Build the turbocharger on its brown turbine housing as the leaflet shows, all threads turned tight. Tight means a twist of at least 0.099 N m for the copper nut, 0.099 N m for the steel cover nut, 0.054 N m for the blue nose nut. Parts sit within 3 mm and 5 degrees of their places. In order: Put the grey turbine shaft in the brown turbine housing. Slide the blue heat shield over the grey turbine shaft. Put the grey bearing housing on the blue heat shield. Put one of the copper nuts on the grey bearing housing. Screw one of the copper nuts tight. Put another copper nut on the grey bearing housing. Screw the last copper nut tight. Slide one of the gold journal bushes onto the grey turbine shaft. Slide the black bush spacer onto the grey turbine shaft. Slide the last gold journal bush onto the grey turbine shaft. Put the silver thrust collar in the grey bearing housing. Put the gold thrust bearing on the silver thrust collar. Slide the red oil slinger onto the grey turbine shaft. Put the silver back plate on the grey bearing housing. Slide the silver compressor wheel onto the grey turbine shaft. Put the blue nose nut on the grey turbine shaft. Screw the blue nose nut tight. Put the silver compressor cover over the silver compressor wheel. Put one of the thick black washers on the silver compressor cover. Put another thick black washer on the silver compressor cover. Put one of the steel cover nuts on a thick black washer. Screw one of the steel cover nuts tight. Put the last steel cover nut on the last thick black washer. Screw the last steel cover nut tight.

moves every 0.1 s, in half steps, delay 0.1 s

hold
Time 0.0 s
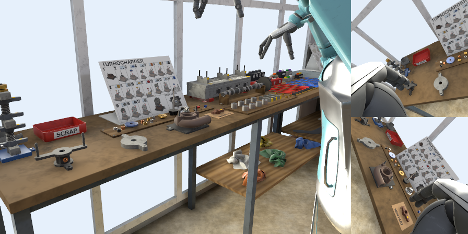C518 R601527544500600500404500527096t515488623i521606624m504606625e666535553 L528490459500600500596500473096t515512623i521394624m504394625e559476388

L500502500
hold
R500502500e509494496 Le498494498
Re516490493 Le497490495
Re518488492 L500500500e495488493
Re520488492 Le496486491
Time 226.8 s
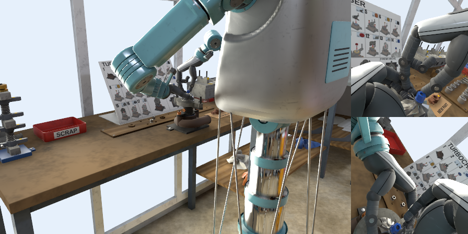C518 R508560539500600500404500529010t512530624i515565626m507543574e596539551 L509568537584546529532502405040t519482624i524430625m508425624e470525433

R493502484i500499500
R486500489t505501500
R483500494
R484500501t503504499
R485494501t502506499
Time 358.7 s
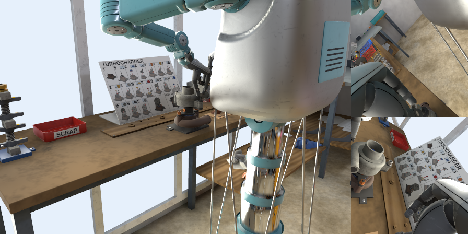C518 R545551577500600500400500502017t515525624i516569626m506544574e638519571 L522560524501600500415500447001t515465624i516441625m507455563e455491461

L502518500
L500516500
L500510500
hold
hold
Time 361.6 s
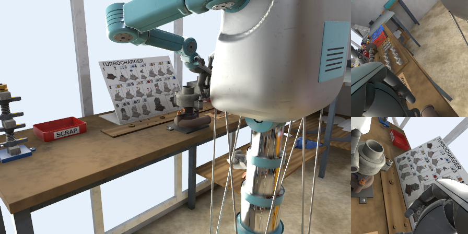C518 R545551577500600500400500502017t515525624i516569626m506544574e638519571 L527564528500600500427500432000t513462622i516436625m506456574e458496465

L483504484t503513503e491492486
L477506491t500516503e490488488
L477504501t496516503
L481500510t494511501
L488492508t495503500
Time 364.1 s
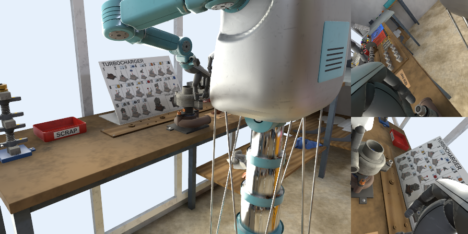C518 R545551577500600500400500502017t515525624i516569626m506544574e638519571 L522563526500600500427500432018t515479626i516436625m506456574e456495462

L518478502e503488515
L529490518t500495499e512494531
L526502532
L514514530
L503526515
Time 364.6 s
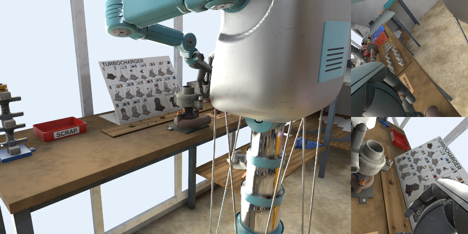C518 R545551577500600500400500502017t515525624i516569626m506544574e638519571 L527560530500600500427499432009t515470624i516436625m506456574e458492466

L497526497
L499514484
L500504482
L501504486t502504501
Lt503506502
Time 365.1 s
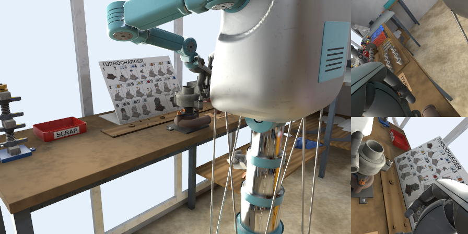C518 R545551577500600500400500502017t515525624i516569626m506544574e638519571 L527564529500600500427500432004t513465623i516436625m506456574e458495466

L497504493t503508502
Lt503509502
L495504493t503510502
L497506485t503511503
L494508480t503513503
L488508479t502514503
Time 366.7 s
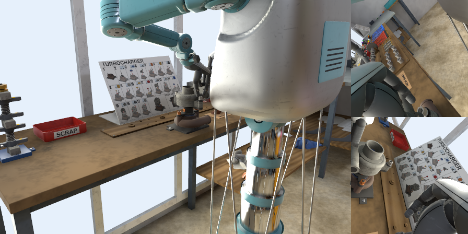C518 R544551577500600500400500502017t515525624i516569626m506544574e638519571 L524560526500600500427500432009t515471624i516436625m506456574e456493462

L512514529
L501528516
L498526500
L501514484e496504491
L501504476
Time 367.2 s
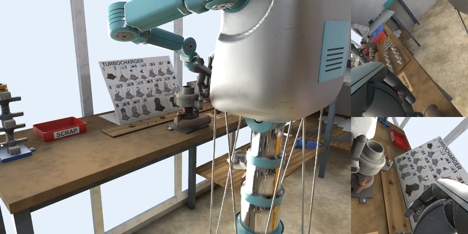C518 R545551577500600500400500502017t515525624i516569626m506544574e638519571 L527564531500600500427500432008t514470624i516436625m506456574e459496467

L499502475t503503501
L497504477t505506502
L491504478t505510502
L485506483t505513503
L477506491t503516503
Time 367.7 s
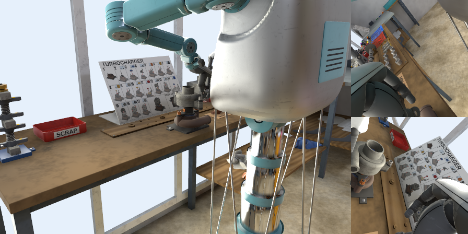C518 R545551577500600500400500502017t515525624i516569626m506544574e638519571 L527564526500600500427500432000t517460622i516436625m506456574e457495463

L475504501t498517503
L481502510t495512502
L486492507t495506501
L489478496t497496500
L500472492t498492499
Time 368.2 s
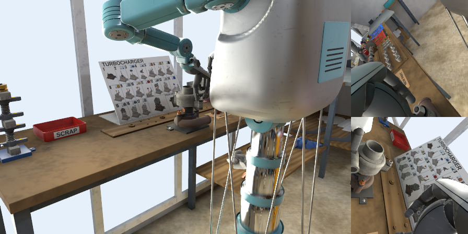C518 R545551577500600500400500502017t515525624i516569626m506544574e638519571 L522564526500600500427500432017t516479626i516436625m506456574e456493461

L518478502
L529490517
L526502532
L514516532
L502528517
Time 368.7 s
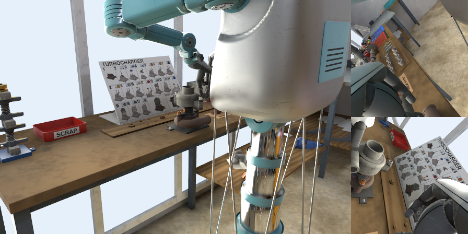C518 R545551577500600500400500502017t515525624i516569626m506544574e638519571 L527560529500600500427500432009t515471625i516436625m506456574e458493466

L497526497
L499514484
L501504476
L499504475t503503501
L495504476t505506501e493496486
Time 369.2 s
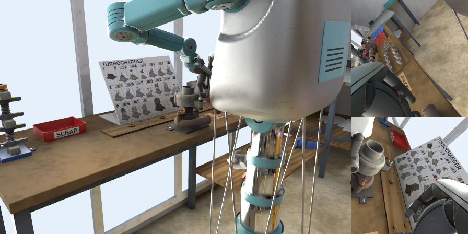C518 R545551577500600500400500502017t515525624i516569626m506544574e638519571 L527564529500600500427500432004t511465623i516436625m506456574e458496466

L490506479t505510502
L485506484t504513503
L479506491t502516504
L475504501t498517504
L479502510t495513502
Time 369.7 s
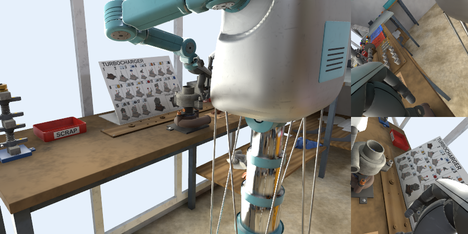C518 R545551577500600500400500502017t515525624i516569626m506544574e638519571 L526565525500600500427500432005t521467624i516436625m506456574e457495463

L486492507t494506500
L489478494t497496499
L500472492t498493499
L518478504t500492499
L527486510
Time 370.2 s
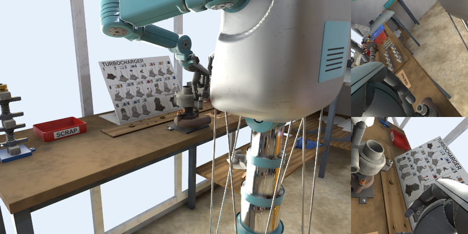C518 R545551577500600500400500502017t515525624i516569626m506544574e638519571 L522561525500600500427500432013t515475625i516436625m506456574e455492461

hold
hold
hold
L507504516
L512510531
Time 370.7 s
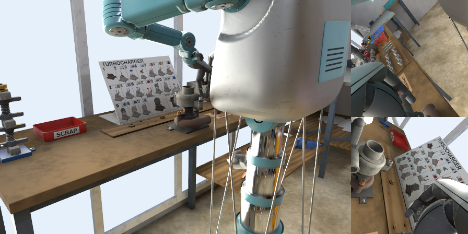C518 R544551577500600500400500502017t515525624i516569626m506544574e638519571 L525559527500600500427500432009t515470624i516436625m506456574e456492464

L509522526
L500530508
L498520489
L498506479
L501502476
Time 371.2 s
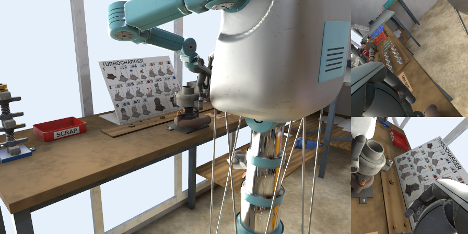C518 R545551577500600500400500502017t515525624i516569626m506544574e638519571 L527564531500600500427500432007t514468624i516436625m506456574e459495467

L499504477t502505501
L492504480t502508502
L485504483t502511503e491492486
L480506490t501513503e492490488
L477504495t499516504e492490490
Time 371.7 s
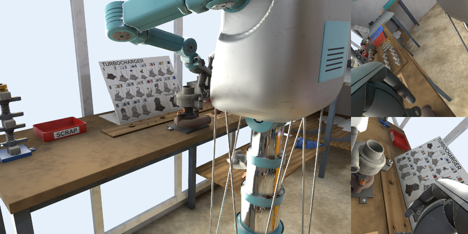C518 R545551577500600500400500502017t515525624i516569626m506544574e638518571 L527564526500600500427500432000t517461622i516436625m506456574e457495464

L476502505t495517503
L479500510t493513502
L485486503t493506500
L491474492t498496499
L509474496t500492499
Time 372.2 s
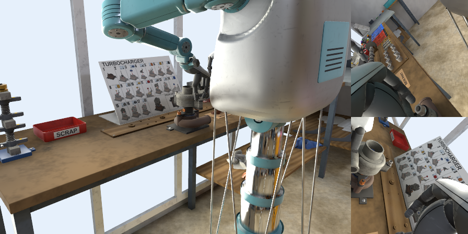C518 R544551577500600500400500502017t515525624i516569626m506544574e638519571 L522563526500600500427500432018t515479626i516436625m506456574e456493462

L527482510t501492499
L529494527
L520508533
L508522522
L498530508
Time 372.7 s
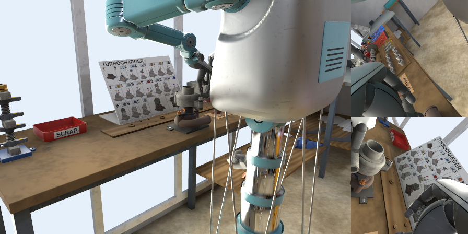C518 R545551577500600500400500502017t515525624i516569626m506544574e638519571 L527561531500600500427500432010t515471625i516436625m506456574e459493468

L498522489
L500508480
L501504476
L501504476t504504501
L494504478t505507502
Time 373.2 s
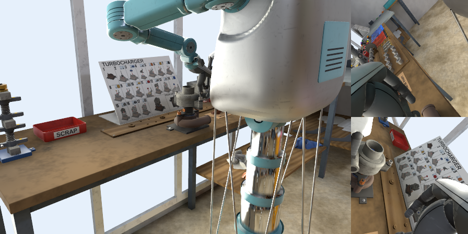C518 R545551577500600500400500502017t515525624i516569626m506544574e638519571 L527564529500600500427500432003t512465623i516436625m506456574e458495466

L488504481t505510503
L480504488t504513503
L477504495t501516504
L476502505t496517503
L481498510t493512502
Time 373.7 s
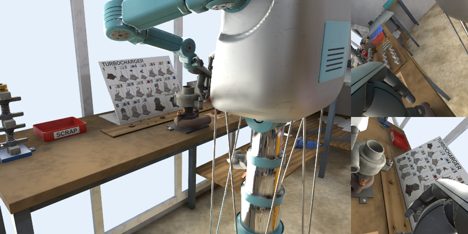C518 R545551577500600500400500502017t515525624i516569626m506544574e638519571 L525564525500600500427500432006t522467624i516436625m506456574e457495463

L487484503t494505500
L491472492t497496499e491476492
L509474496t499493499e497480503
L527484508t500493499
L529496525
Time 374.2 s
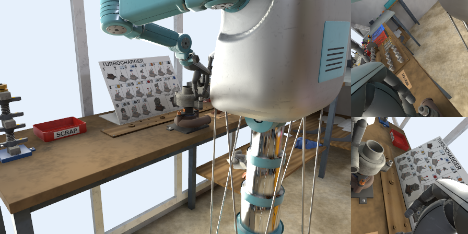C518 R545551577500600500400500502017t515525624i516569626m506544574e638518571 L523560526500600500427500432013t515475625i516436625m506456574e455491462

L519508535
L507522524
L498530508t500499500
L498522489
L500508480
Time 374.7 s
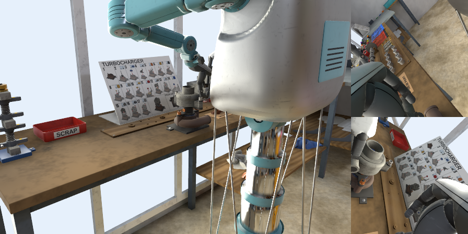C518 R545551577500600500400500502017t515525624i516569626m506544574e638518571 L527564531500600500427499432009t515471625i516436625m506456574e459494468

L501504476
L501502476t503504501
L495502476t505507502
L488504481t504510502
L482506490t503513503
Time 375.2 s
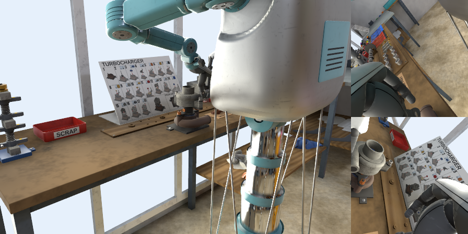C518 R545551577500600500400500502017t515525624i516569626m506544574e638518571 L527564527500600500427500432000t515461622i516436625m506456574e458495465

L478504495t501517504
L480502498t497519504
Lt493515502
Lt493508500
Lt497496499
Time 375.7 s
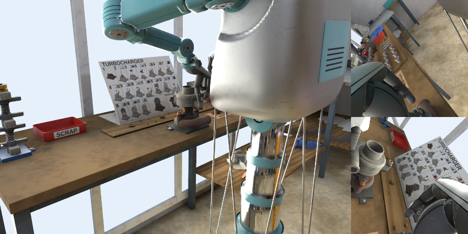C518 R544551577500600500400500502017t515525624i516569626m506544574e638518571 L524565525500600500427500432016t518477626i516436625m506456574e456494462

Lt499492499
Lt500492499
L497500503
L494500509t500495499
L490492506
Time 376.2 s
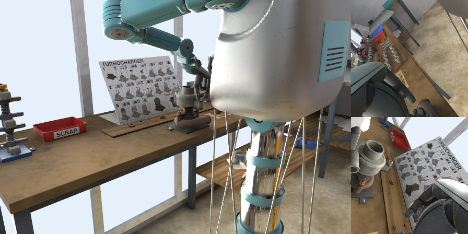C518 R544551577500600500400500502017t515525624i516569626m506544574e638518571 L524565526500600500427500432012t515474625i516436625m506456574e456494462

L489476496t500494499
L499470494
L520478502t500499500
L531490519e513494534
L524502532t500502500e518500539
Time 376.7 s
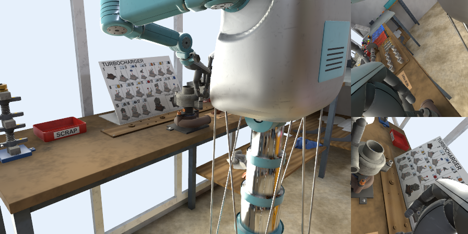C518 R544551577500600500400500502017t515525624i516569626m506544574e638518571 L524560526500600500427500432007t515468624i516436625m506456574e456491462

L512516529
L503530515
L498528498
L499514484
L499504477
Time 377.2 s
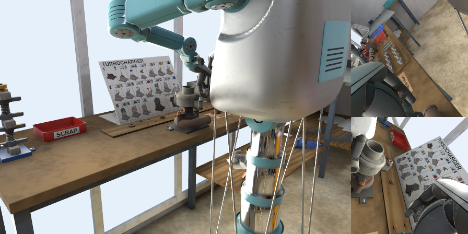C518 R545551577500600500400500502017t515525624i516569626m506544574e638519571 L527564530500600500427500432007t515469623i516436625m506456574e459494467

L499502477t501503501
L496502479t502506502
L490504481t502509503
L485504486t502511503
L479504491t501515504
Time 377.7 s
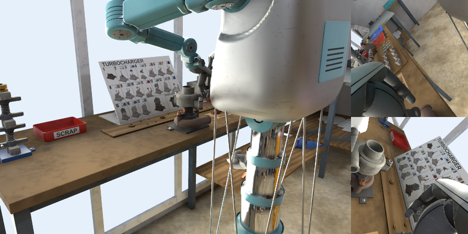C518 R545551577500600500400500502017t515525624i516569626m506544574e638519571 L527564527500600501427500432000t515461622i516436625m506456574e457494465

L478504495t501519505
L477508501t499522505
L475500501t497525505
L473488492t494527505
L484482488t492529504
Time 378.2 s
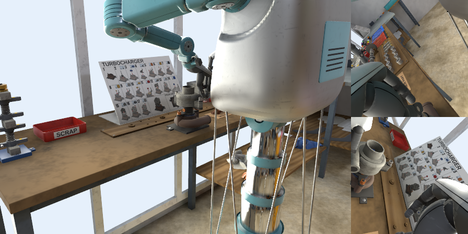C518 R545551577500600500400500502017t515525624i516569626m506544574e638519571 L525563527500600501427501432000t521459622i516436625m506456574e456493463

L507486497t492528503
L529490517t498498499
L528500533t501487499
L514514530t502485498
L501528516t501491499e511510515
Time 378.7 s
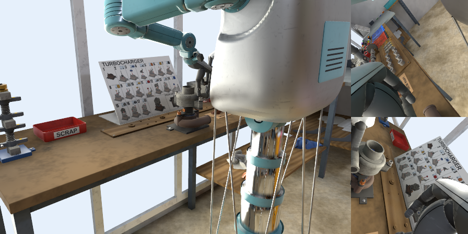C518 R545551577500600500400500502017t515525624i516569626m506544574e638519571 L527560529500600500427500432018t514479626i516436625m506456574e458492466

L497528497
L499514484
L501504478
L501504476
L499504477t504505501
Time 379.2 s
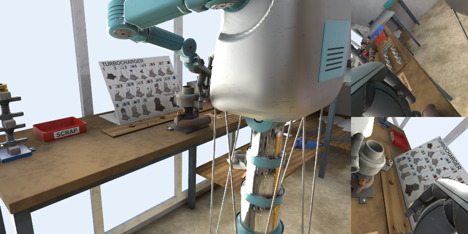C518 R545551577500600500400500502017t515525624i516569626m506544574e638518571 L527564529500600500427500432004t512466623i516436625m506456574e458494467

L490502479t505509502
L485504484t504512503
L479504491t502515503
L476504497t501518504
L474504505t498521504
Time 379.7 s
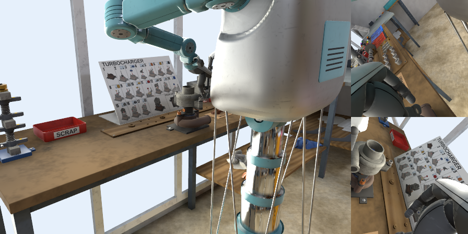C518 R545551577500600500400500502017t515525624i516569626m506544574e638518571 L526564526500600500427501432000t519459621i516436625m506456574e457494464

L476494507t492520504
L482478500
L499470494t495498500
L520476500t499491499
L529488517t500490498
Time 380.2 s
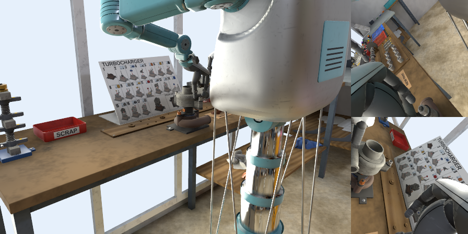C518 R545551577500600500400500502017t515525624i516569626m506544574e638518571 L523560526500600500427500432018t515479626i516436625m506456574e456490463

L524502532
L512516531t500497499
L502530517e511512517
L498528498
L499514484
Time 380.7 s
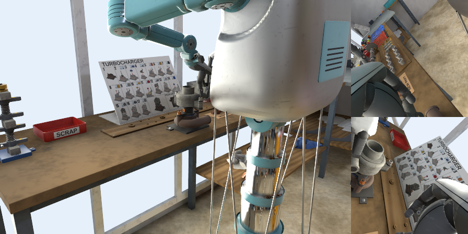C518 R545551577500600500400500502017t515525624i516569626m506544574e638519571 L527563531500600500427499432009t515471624i516436625m506456574e459493469

L500504482
L501502486t502502501
hold
Lt504506502
Lt504507502
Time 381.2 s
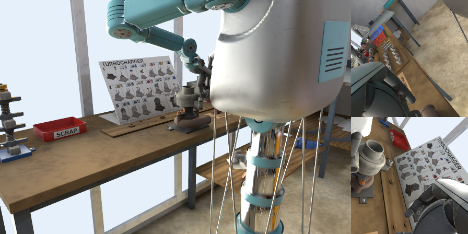C518 R545551577500600500400500502017t515525624i516569626m506544574e638519571 L527564529500600500427500432004t513465623i516436625m506456574e458494467

Lt504509502
hold
Lt503510502
Lt503511502
L497504493t502512502
